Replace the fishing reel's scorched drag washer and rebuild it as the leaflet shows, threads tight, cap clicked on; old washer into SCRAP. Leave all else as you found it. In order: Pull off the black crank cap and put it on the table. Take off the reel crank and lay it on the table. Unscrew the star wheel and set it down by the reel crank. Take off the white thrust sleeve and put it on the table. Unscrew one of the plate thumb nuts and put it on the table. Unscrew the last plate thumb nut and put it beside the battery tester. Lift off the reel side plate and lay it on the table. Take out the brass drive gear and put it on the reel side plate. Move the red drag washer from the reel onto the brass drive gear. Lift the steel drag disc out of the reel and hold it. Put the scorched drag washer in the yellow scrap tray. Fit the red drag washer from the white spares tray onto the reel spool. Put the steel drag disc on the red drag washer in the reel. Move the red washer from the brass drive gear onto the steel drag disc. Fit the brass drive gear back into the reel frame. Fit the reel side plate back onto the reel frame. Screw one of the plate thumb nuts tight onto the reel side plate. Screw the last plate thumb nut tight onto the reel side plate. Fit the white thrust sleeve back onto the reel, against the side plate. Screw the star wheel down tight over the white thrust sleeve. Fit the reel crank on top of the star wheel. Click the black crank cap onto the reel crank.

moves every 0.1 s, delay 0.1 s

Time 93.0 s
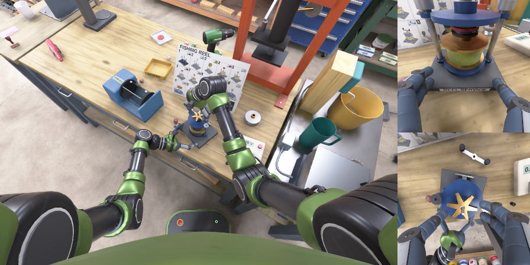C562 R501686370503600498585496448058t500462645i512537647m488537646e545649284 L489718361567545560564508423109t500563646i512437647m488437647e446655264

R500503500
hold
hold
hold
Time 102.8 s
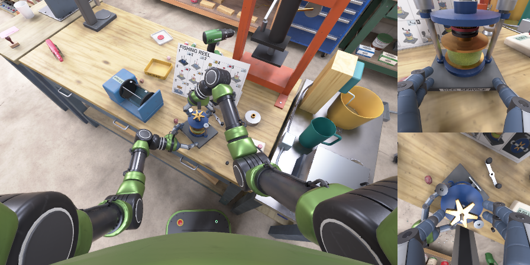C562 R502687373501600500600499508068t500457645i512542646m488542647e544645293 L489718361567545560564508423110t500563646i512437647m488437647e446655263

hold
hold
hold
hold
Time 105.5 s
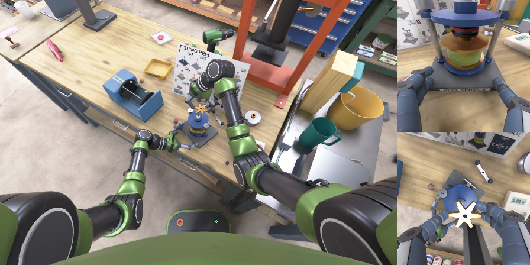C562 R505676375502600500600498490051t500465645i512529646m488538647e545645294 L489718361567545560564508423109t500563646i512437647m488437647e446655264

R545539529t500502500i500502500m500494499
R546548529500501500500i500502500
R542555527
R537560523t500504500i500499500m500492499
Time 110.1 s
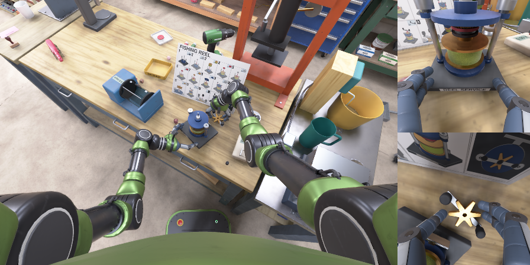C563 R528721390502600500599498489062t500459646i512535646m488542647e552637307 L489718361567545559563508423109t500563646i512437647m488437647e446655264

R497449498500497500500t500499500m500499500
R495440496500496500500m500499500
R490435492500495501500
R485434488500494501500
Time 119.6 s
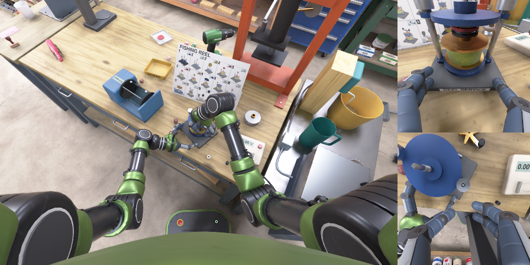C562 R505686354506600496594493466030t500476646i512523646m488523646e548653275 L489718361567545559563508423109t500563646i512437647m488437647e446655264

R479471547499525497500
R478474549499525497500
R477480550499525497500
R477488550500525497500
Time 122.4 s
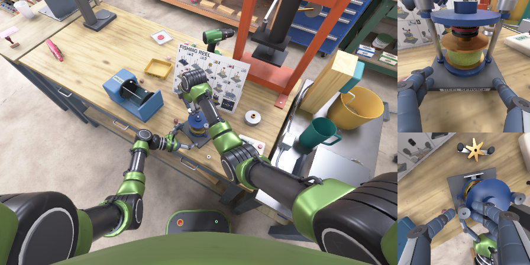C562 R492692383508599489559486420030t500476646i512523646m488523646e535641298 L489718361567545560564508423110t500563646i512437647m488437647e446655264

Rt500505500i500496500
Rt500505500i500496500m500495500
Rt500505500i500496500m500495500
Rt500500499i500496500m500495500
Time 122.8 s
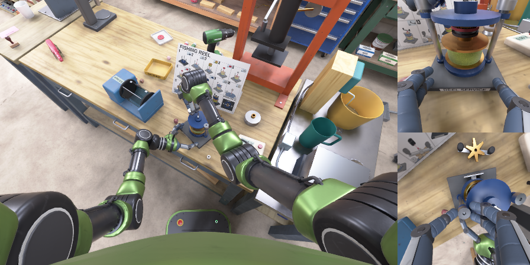C562 R492692383508599489559486420019t500482646i512518646m488518647e535641298 L489718361567545560564508423110t500563646i512437647m488437647e446655264

Rt500499500i500496501m500501500
Ri500496500
R500500500500498500500i500495500m500501499
R500500500500495500500i500494500
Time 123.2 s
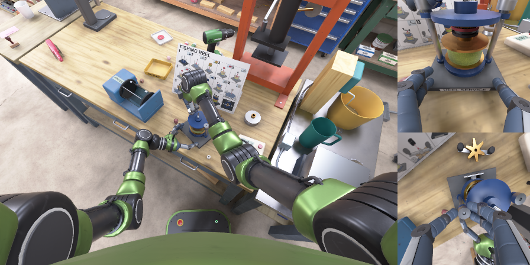C562 R492692383508599489559486421018t500481646i512513647m488518647e535641298 L489718361567545560563508423110t500563646i512437647m488437647e446655264

R500500500500485500500t500506498i500496499m500495499
R499500500500475500500t500515494i500490495m500489496
R499500500500467500500t500516493i500489494m500488496
R498500499500463500500t500518492i500488494m500486495
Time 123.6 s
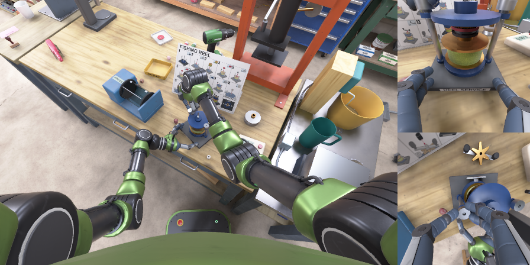C563 R492692383511599491574486435012t500484645i512509645m488516646e535640298 L489718361567545560564508423110t500563646i512437647m488437647e446655263

R498500499500461501500t500520491i500489495m500483494
R499500498500461501500t500523488i500487494m500481492
R499499498500461501500t500526486i500486493m500478490
R499500498500461500500t500528485i500484492m500476489
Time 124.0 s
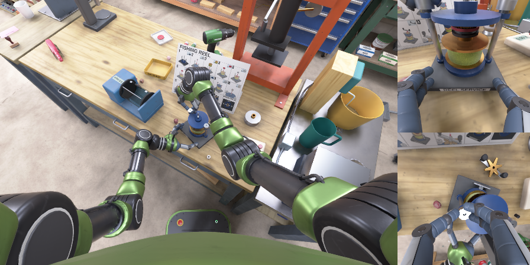C563 R492692383513599496593486466010t500485644i512507645m488516646e536639300 L489718361567545560564508423110t500563646i512437647m488437647e446655263

R499500498500461500500t500529483i500483491m500475488
R500500497499463500500t500529484i500484492m500474488
R500499498499473501500
hold
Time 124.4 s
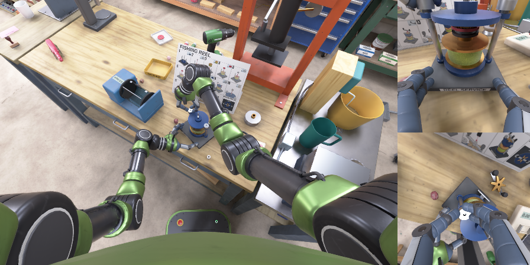C563 R491692383514599502599486509009t500485644i512505644m488516646e535636304 L489718361567545560564508423110t500563646i512437647m488437647e447655263

Ri500486493m500474487
R501500498500498500500
hold
hold
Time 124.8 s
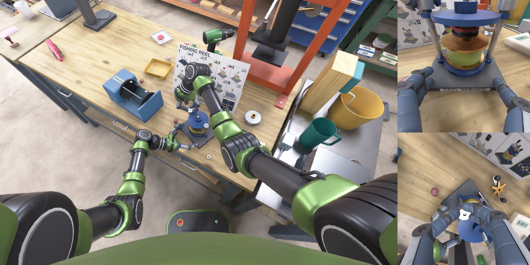C563 R491692383514599502598486515009t500485644i512505644m488516646e535636304 L489718361567545560564508423110t500563646i512437647m488437647e447655263

R501500499500503500500t500522489i500490495m500480491
R501500499499506500500t500508497i500496499m500493498
R502500499499509500500t500499500i500501500m500501500
R502500499499510500500t500498500i500502500m500502500
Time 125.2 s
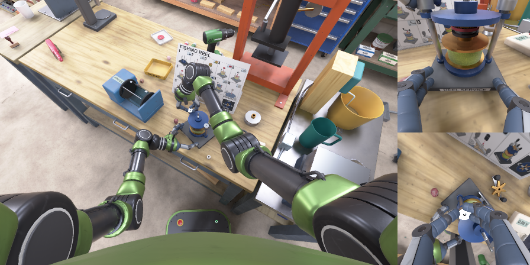C563 R491692383514599502598486511012t500483644i512507645m488517646e535636304 L489718361567545560564508423110t500563646i512437647m488437647e446655263

R501500499500509500500t500498500i500503500m500503500
R501499499500508500500t500497500i500504500m500504500
Rt500494500i500515501m500505500
Rt500494500i500518502m500503500
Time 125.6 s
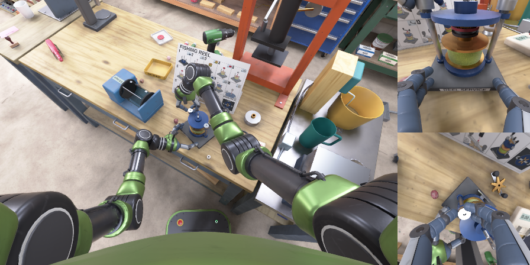C563 R491692383514599500599486502021t500479645i512512644m488521646e535636304 L489718361567545560564508423110t500563646i512437647m488437647e446655263

R501500499500502500500t500497501i500517502
Ri500506502
Ri500500501
Ri500497500
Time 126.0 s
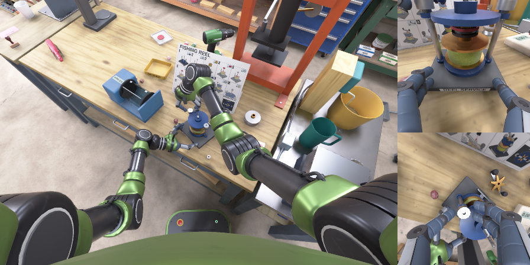C562 R491692383514599500599486501031t500476646i512525647m488523646e535637304 L489718361567545560563508423110t500563646i512437647m488437647e446655264

R500500500500501500500
R500500499500509500500
R500500499500517500500
R500500499500524500500
R500500499500529500500
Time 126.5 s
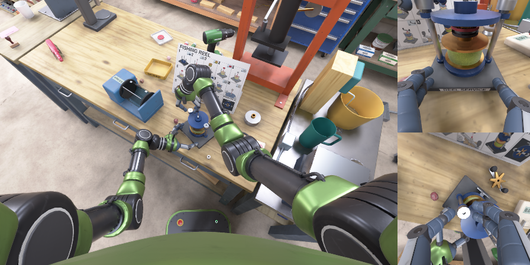C562 R491692382514599498599486491030t500476646i512524646m488523646e535637303 L489718361567545560563508423110t500563646i512437647m488437647e446655264

R500500500500537500500
R501500500500546500500
R501500501500553500500
R501499501500553500500
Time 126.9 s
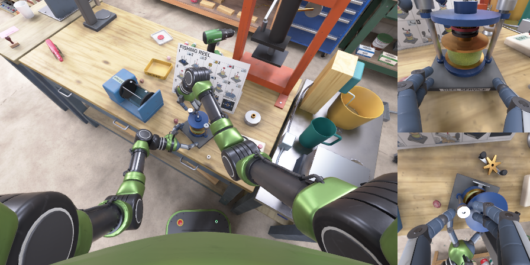C562 R492692382512599492583486446030t500476646i512524646m488523646e536640299 L489718361567545560563508423110t500563646i512437647m488437647e446655264

R500499501501540500500
hold
R499500500501510500500
hold
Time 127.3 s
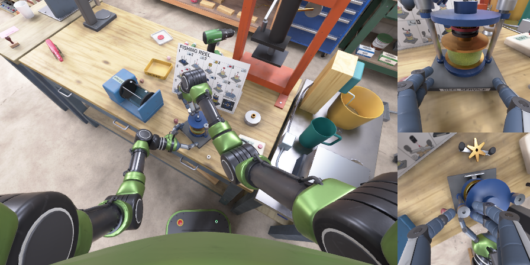C562 R492691382508599489560486421030t500476646i512524646m488523646e535641297 L489718361567545560563508423110t500563646i512437647m488437647e446655264

hold
hold
R502501501t500504500i500496500m500497500
R503501501t500505500i500495500m500496500
Rt500505500
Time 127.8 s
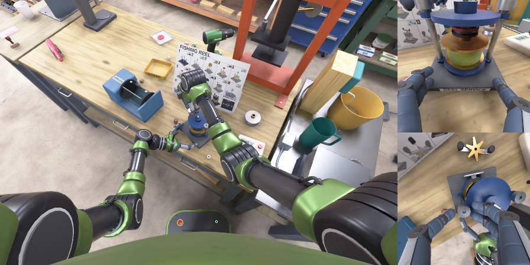C562 R491692382508599489559486420029t500477646i512523646m488522646e535641297 L489718361567545560563508423110t500563646i512437647m488437647e446655264

Rt500505500i500495500m500496500
Rt500505500i500495500m500496500
Rt500500499i500495500m500496501
Rt500499499i500495500m500501500
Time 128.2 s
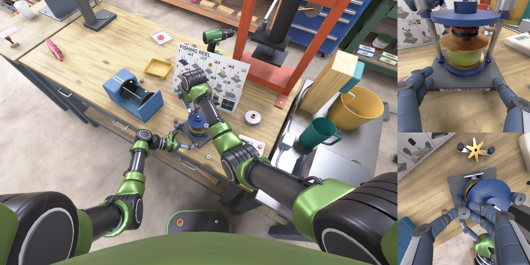C562 R492692383508599489559486420018t500482646i512516647m488518646e535641297 L489718361567545560564508423110t500563646i512437647m488437647e446655264

Ri500495500
R500500500500498500500i500495500
R500500500500495500500i500498500
R500500500500484500500t500509497i500493497m500493498
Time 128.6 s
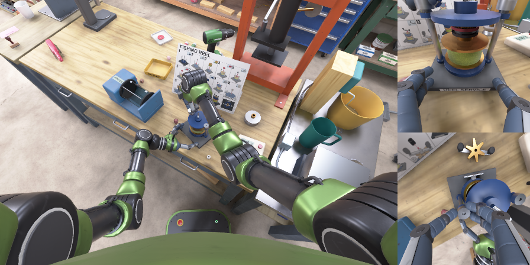C562 R492692383509599489560486421018t500480645i512512647m488519646e535641297 L489718361567545560564508423110t500563646i512437647m488437647e446655264

R499500500500472500500t500515494i500488495m500487496
R499500500500463500500
R498500500500459500500t500517493i500487494m500488496
R498500499500458501500t500519491i500486493m500486494
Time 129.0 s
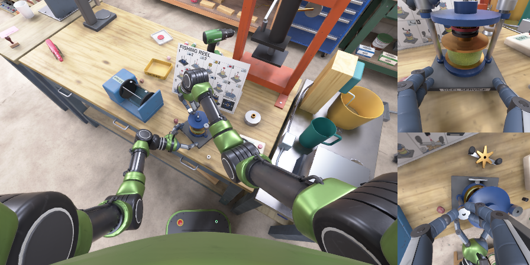C563 R492692383512599492579486441013t500483644i512509646m488515646e536640298 L489718361567545560564508423110t500563646i512437647m488437647e446655263

R498500498500458501500t500522489i500485492m500483493
R499499498500457501500t500524488i500484492m500480492
R499499498500457500500t500527486i500483491m500478490
R499500497499457500500t500528485i500483491m500476489
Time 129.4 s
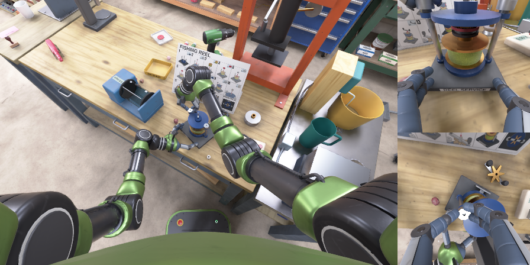C563 R492692383514599499598486488010t500484644i512505644m488515646e535638302 L489718361567545560564508423110t500563646i512437647m488437647e446655263

R499500497499457500500i500485492
R500500497499457500500i500487494
R501500497499457501500
R501500497499457501500
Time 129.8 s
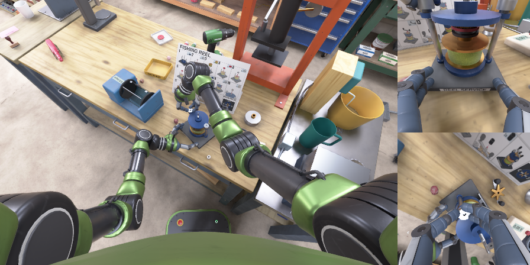C563 R491692383514599504595485528008t500485644i512504643m488515646e534635305 L489718361567545560564508423110t500563646i512437647m488437647e447655263

R501500497499459501500
R501500497499470500500
Ri500488494m500475488
R502500498
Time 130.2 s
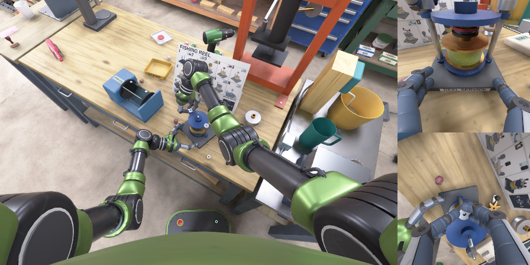C563 R491692382510599509576486564008t500485643i512504644m488516646e533631309 L489718361567545560564508423110t500563646i512437647m488437647e447655263

hold
hold
hold
R502500499500503500500t500521490i500491496m500480492
R502500499500506500500t500507497i500497499m500493498
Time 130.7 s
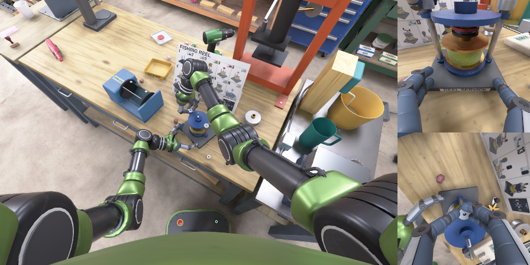C563 R491692382510599509574486566008t500485643i512504644m488516646e533631309 L489718361567545560564508423110t500563646i512437647m488437647e447655263

R502501499500509500500t500499500i500501500m500501500
R502501499499510500500t500498500i500502500m500502500
R502500499499509500500t500497500i500504500m500502500
R502500499499508500500t500497500i500505501m500503500
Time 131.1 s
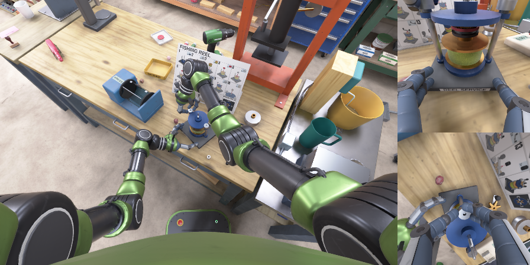C563 R491692382511599508580487559013t500482644i512506644m488519646e533632309 L489718361567545560564508423110t500563646i512437647m488437647e447655263

R502500499500506499500t500493501i500517502m500506500
Rt500495501i500520503m500505500
Rt500497501i500521502m500502500
R501500500500501500500i500509501
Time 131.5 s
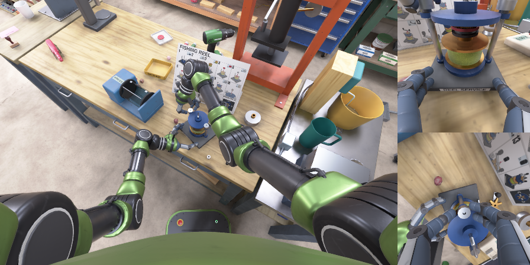C562 R491692382512599508582486555031t500476645i512524646m488524646e533632308 L489718361567545560563508423110t500563646i512437647m488437647e446655264

Ri500500501
hold
Ri500496500
hold
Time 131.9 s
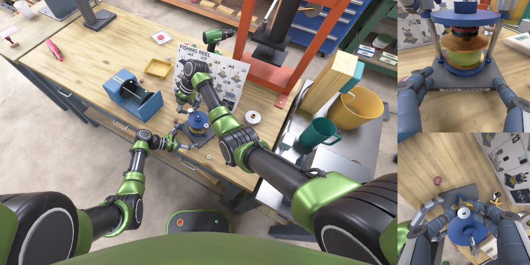C562 R491692382511599508583486555031t500476645i512524647m488523646e533632308 L489718361567545560563508423110t500563646i512437647m488437647e446655264

R501500499500496500500
R501500498500488500500
R502499498497485503500
R502497500493488509500
R503496502491494511500
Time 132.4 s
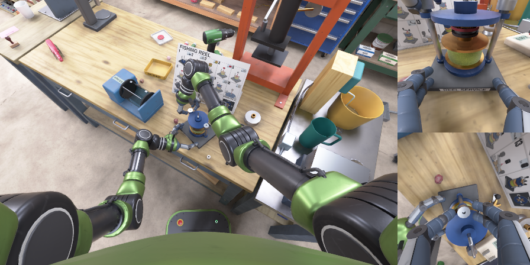C562 R491692382509599507576488563030t500476645i512523647m488523646e533631310 L489718361567545560563508423110t500563646i512437647m488437647e446655264

R504497503493498509500
R509499501
R518499496
R525500497
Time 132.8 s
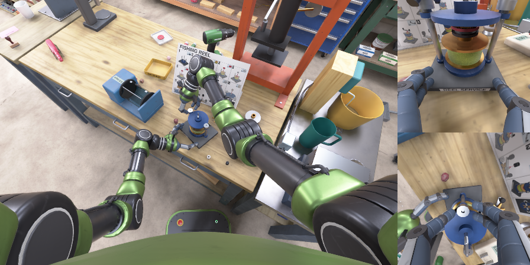C563 R493691382500600501575499566030t500476645i512523647m488523646e536629312 L489718361567545560563508423110t500563646i512437647m488437647e446655263

R529500504
R524500516
R514501527
R499500529
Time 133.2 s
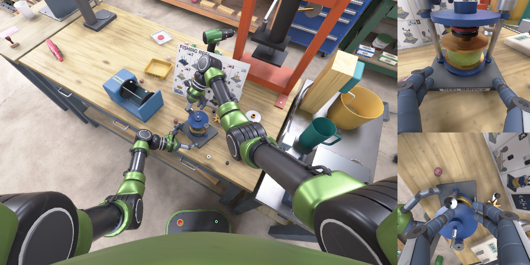C562 R500691384500600500575500566031t500475645i512523647m488523646e539629315 L489718361567545559563508423109t500563646i512437647m488436647e446655264

R483499526
R473499512
R471499497
R477500483500500500500
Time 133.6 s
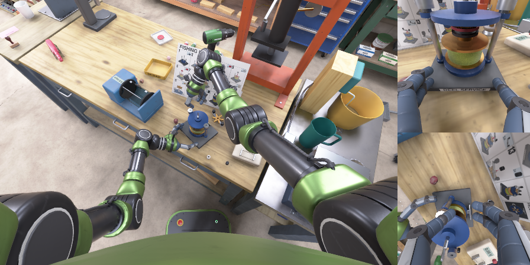C563 R496691391500600500575500566030t500476645i512523647m488523646e535619321 L489718361567545560564508423110t500563646i512437647m488437647e446655263

R488500473
R503500472t500499500
R516501476t500498501
R525501486
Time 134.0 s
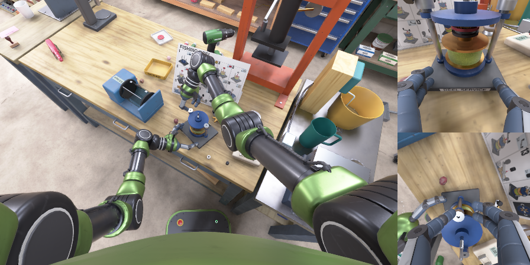C563 R492690385500600500575500566030t500477645i512523647m488523646e535626316 L489718361567545560564508423110t500563646i512437647m488437647e447655263

R530501500
R525501515
R515501527
R499500529
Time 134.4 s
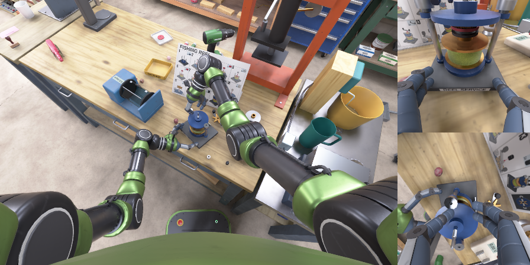C562 R500691383500600500575500566033t500474646i512523647m488523646e539630313 L489718361567545559563508423110t500563646i512437647m488436647e446655264

R483499526t500502499
R473499513
R471499497
R477499483
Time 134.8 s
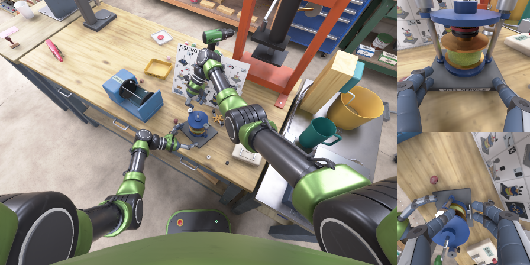C563 R496691391500600500575500566030t500477645i512523647m488523646e535619321 L489718361567545559563508423110t500563646i512437647m488437647e446655263

R488499474
R503500471
R516500476t500499501
R525501486t500498501
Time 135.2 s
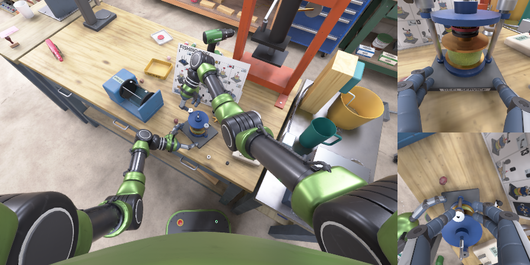C563 R493690384500600500575500566030t500476645i512523647m488523646e536628313 L489718361567545560564508423110t500563646i512437647m488437647e447655263

R530501501
R525501515
R515500527t500501500
R499500529t500502500
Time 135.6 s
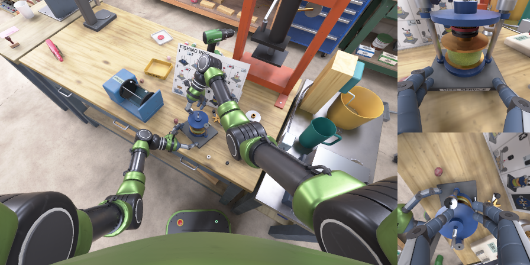C562 R500690384500600500575500566033t500473646i512523647m488523646e539628315 L489718361567545559563508423110t500563646i512437647m488436647e446655264

R483500526
R472499513t500501500
R471499497
R477499483t500499500
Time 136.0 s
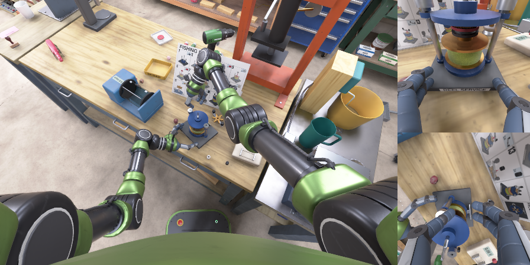C563 R497691391500600499575500566030t500477646i512523647m488523646e536619321 L489718361567545559563508423110t500563646i512437647m488437647e446655263

R488500473
R496502472503500497500
R498503478508500491500t500498500
R498504486
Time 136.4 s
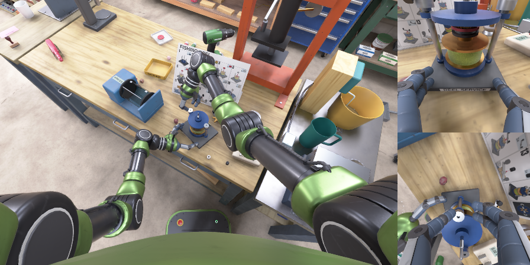C563 R492690384501600501575498566030t500476645i512523647m488523646e534628313 L489718361567545560564508423110t500563646i512437647m488437647e446655263

R498505494502500498500
R499504499497500504500
Rt500501500
hold
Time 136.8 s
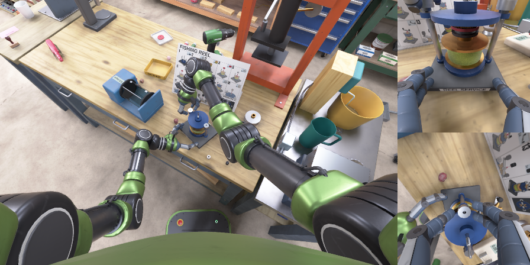C562 R491692382504600504575494566031t500475646i512523647m488523646e534630312 L489718361567545560563508423110t500563646i512437647m488437647e447655264

hold
hold
hold
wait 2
R501497500498500502500
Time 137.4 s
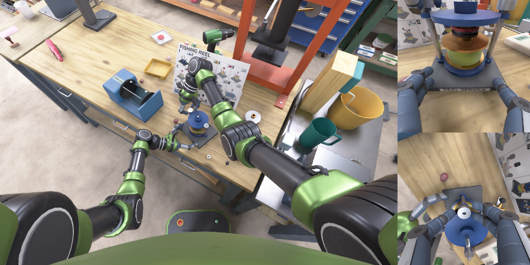C563 R491692382503600503575496566030t500476645i512523647m488523646e534630312 L489718361567545560563508423110t500563646i512437647m488437647e446655264

R501494500497500503500
R503494501
R505496501
R513498498
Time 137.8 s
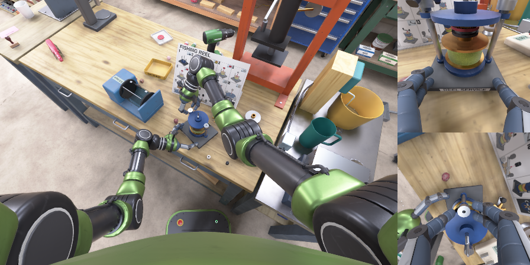C563 R492691382500600500575500566030t500476645i512523647m488523646e535629313 L489718361567545560563508423110t500563646i512437647m488437647e446655264

R521499496
R527500501
R527500510
R519501522
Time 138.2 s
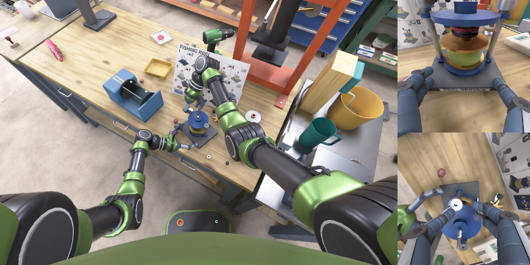C562 R499690382500600500575500566031t500475646i512523647m488523646e538631312 L489718361567545559563508423110t500563646i512437647m488436647e446655264

R507501529
R491500528
R477500520
R471499504
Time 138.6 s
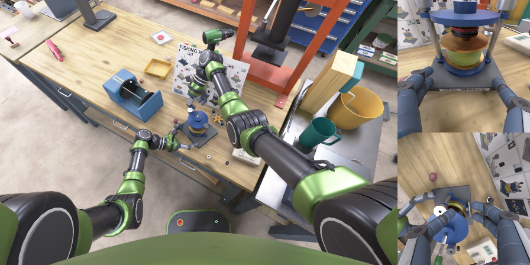C562 R499691390500600500575500566030t500476645i512523647m488523646e538624319 L488718361567545559563507423110t500563646i512437647m488436647e446655264

R473499489
R482500477t500498500
R495500471
R510501473
